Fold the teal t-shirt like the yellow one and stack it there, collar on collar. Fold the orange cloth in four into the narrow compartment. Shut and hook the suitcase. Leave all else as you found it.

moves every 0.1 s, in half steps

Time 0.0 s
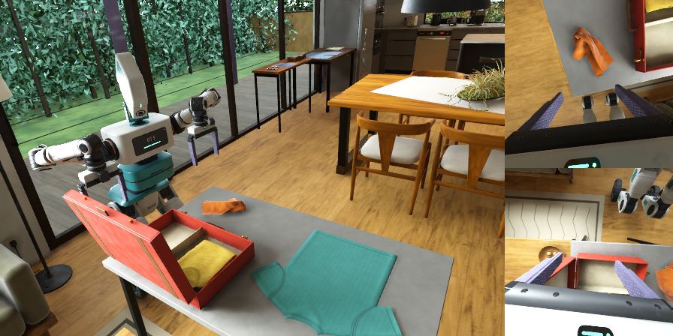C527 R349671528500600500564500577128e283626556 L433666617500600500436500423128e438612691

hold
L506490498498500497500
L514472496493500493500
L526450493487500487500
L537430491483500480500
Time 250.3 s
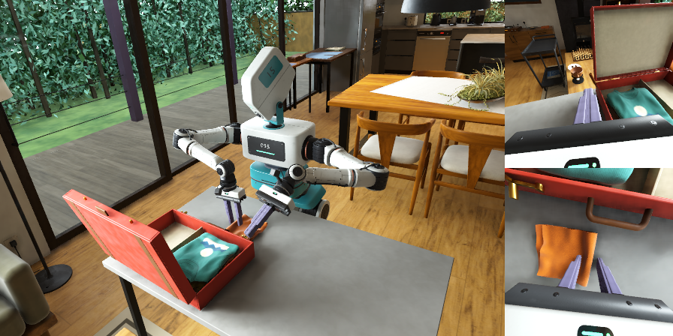C527 R465721560507600495417509556038e409639616 L482669472435546440429491570000e599652522

R500502500
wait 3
R500502500
hold
R500504500
hold
R500504500
hold
hold
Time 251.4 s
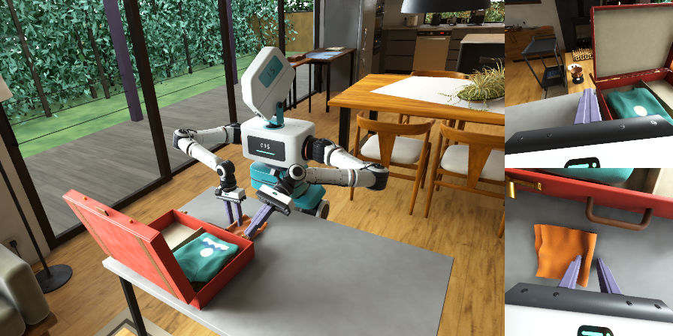C527 R465721560507600495417508556038e409639616 L482669472435546440429491570000e599652522

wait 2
R500504500499500498497
hold
R502504499
R503504498
R507504496
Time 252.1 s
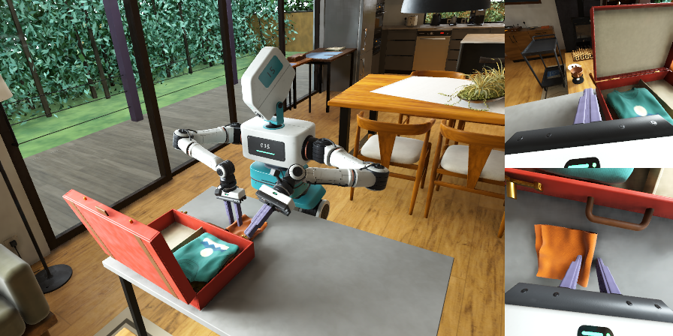C527 R465721560507600495418509556035e409639616 L482669472435546440429491570000e599652522

R508504495499500498497
R510504494 L500500500
R508504495499500498497
R510504494
R508504495499500498497
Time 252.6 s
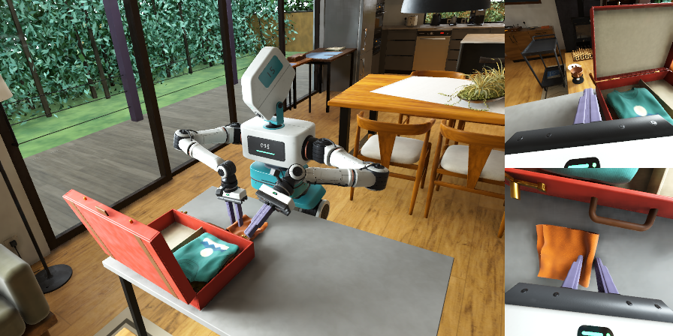C527 R467721559507600495418509556030e410639615 L482669472435546440429491570000e599652522

R508502495
R505502497499500498497
R503502498
R500504500500500500497
hold
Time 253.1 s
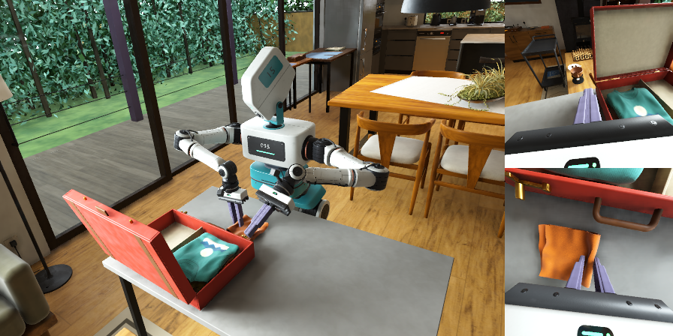C527 R468721558508600494418510556022e411640614 L482669472435546440429491570000e599652522

R500504500500500500497
hold
R498504501500500500497
hold
R500504500501500502497
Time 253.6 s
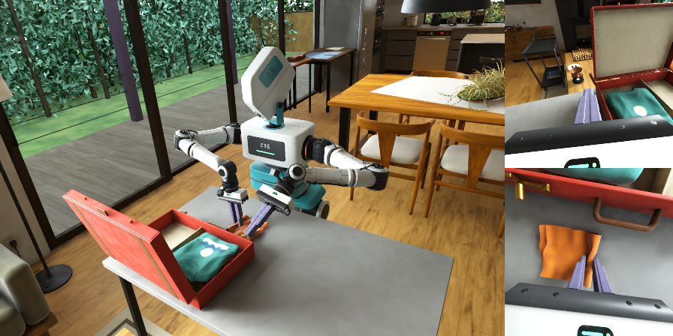C527 R468721558508599494418510556017e410640615 L482669472435546440429491570000e599652522

R500504500501500502494
hold
R498504501500500500496
R498502501
hold
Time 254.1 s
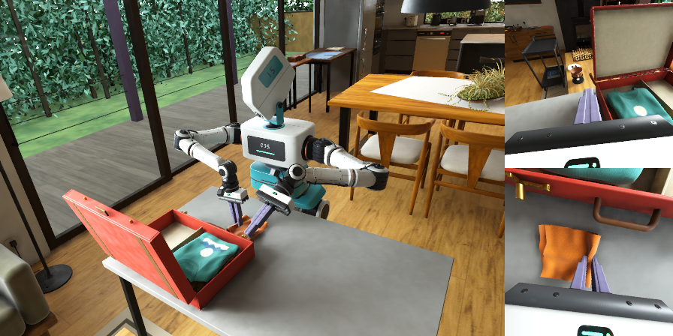C527 R468721558508600494418510556011e411640614 L482669472435546440429491570000e599652522

hold
R500502500500500500496
hold
R500504500
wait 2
R502494499503500501500
R505484497
R506470494502500503500
R507458493502500503500
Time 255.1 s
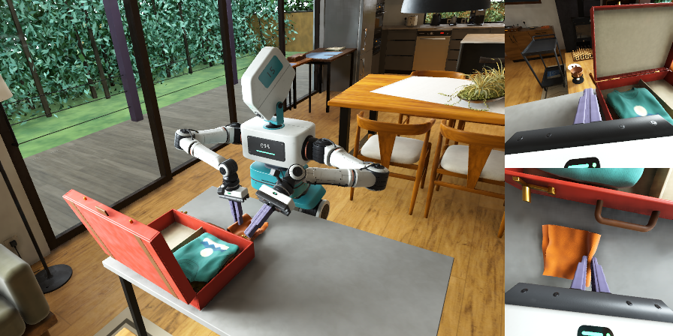C527 R469718558507600496418508556011e412638613 L482669472435546440429491570000e599652522

R508450495502500503500
R507446496505500504500
R502444496505502504500
R499444498502502503500
R497442499502502503500
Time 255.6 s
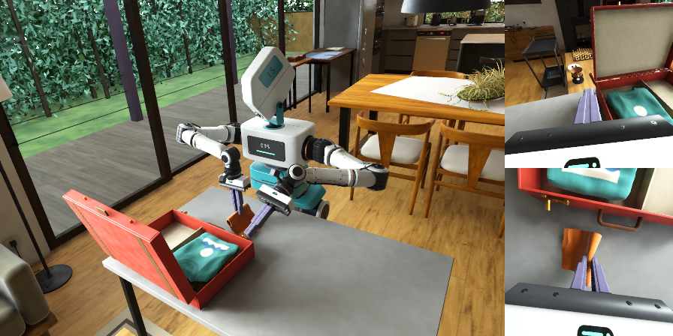C527 R470703556504600498418504557011e416630612 L482669472435546440429491570000e599652522

R496442500503504505500
R494442502502506503500
R491442501502508503500
R490446499503510501500
R490452499503510501500
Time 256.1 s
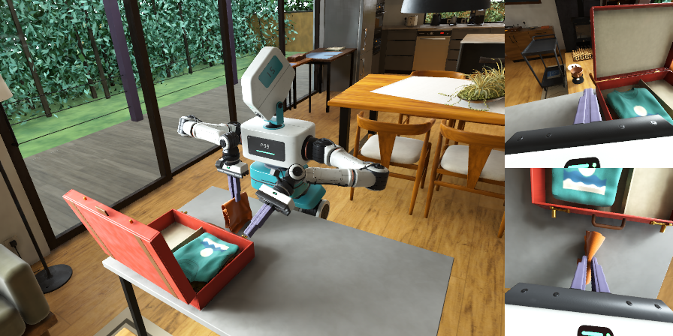C527 R468687557501600500422500562011e419622613 L482669472435546440429491570000e599652522

R486454500499514503500
R480456498499518503500
R469458496498522501500
R459460495497528502500
R452462495495534503500
